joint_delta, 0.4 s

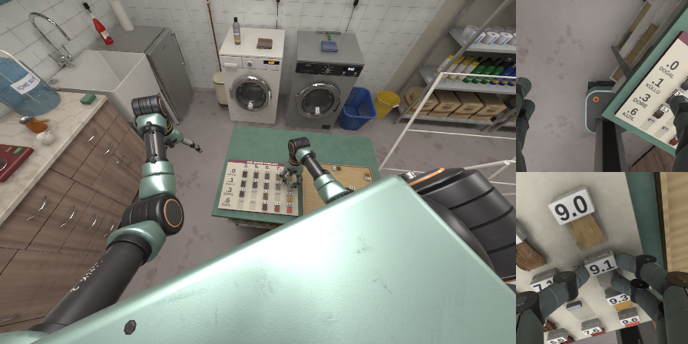R joints 8 17 74 23 -96 134, 402 -334 38, -22 13 -97, -74 -67 8, 22, tips 0 -20 146, 12 20 147, -12 16 146. L joints 44 -17 60 -13 -105 99, 615 91 251, 0 0 -100, 0 -100 0, 126, tips 0 75 145, 12 -74 147, -12 -74 147. Torso joints 945. Base. Head -24 60. Camera 116 -28 829, 45 -20 -87, -41 -91 0

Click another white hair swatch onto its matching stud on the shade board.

R494506526505480509511t500495500i500504500m500507501
